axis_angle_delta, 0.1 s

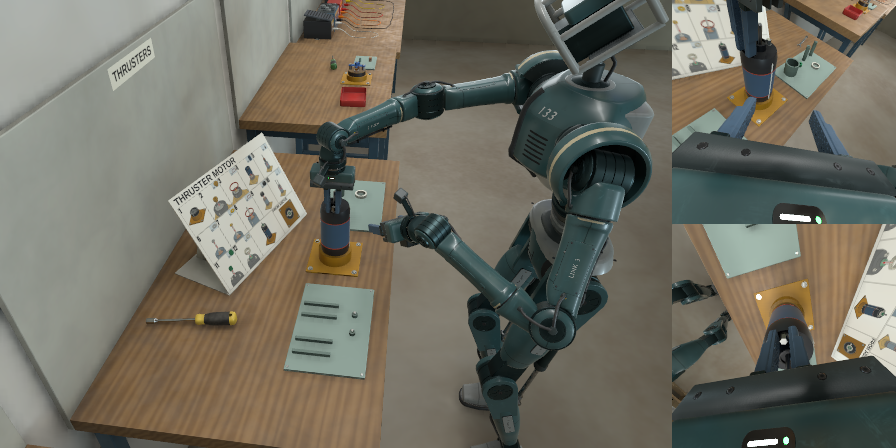R 590 2 205, 0 0 -100, 100 -7 0, 15. L 445 77 215, 44 -75 -50, -87 -50 -1, 75. Base. Camera 489 1115 990, 7 -80 -60, -100 -8 0

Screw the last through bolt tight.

right position: -0.2 0.0 0.0; rotation: 0.00 0.00 1.00 23.5
left position: 0.0 0.0 0.0
base: 0.0 0.0 0.0
